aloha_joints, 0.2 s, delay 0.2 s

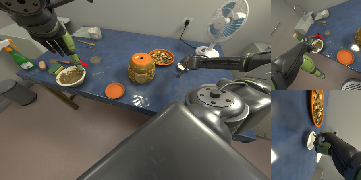R joints 68 108 -102 107 17 -48 44, 273 -701 867, -21 -68 -70, 97 -26 -4, 0, tips 33 78 94, 29 109 122, 5 41 64, -10 37 59, -22 38 54. L joints 119 12 -84 102 83 -96 89, 421 -43 1149, 0 0 -100, -100 0 0, 96, tips 15 12 123, 21 -106 124, 4 -106 125, -13 -107 122, -28 -104 102. Torso joints 397. Camera 78 -46 1355, 45 -34 -82, -60 -80 0
[2.074, 0.211, -1.468, 1.785, 1.450, -1.671, 1.561, 1.00, 0.015, 0.012, 0.123, 0.021, -0.106, 0.124, 0.004, -0.106, 0.125, -0.013, -0.107, 0.122, -0.028, -0.104, 0.102, 1.179, 1.882, -1.772, 1.869, 0.290, -0.835, 0.771, 0.00, 0.033, 0.078, 0.094, 0.029, 0.109, 0.122, 0.005, 0.041, 0.064, -0.010, 0.037, 0.059, -0.022, 0.038, 0.054, 0.397]

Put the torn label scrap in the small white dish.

[2.075, 0.211, -1.467, 1.784, 1.451, -1.672, 1.560, 1.00, 0.015, 0.012, 0.123, 0.021, -0.106, 0.124, 0.004, -0.106, 0.125, -0.013, -0.107, 0.122, -0.028, -0.104, 0.102, 1.142, 1.886, -1.638, 1.658, 0.843, -0.558, 0.424, 0.00, 0.033, 0.078, 0.094, 0.029, 0.109, 0.122, 0.005, 0.041, 0.064, -0.010, 0.038, 0.059, -0.022, 0.038, 0.055, 0.397]
